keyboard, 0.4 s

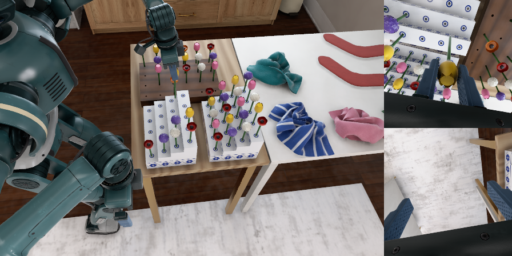R -130 627 223, 0 100 0, -12 0 99, 110. L -37 657 660, 14 99 1, -13 1 99, 28. Base. Camera 945, 3 83 56, 100 -3 0

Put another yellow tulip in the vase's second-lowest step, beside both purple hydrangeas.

L> a30 f24 s82 x8
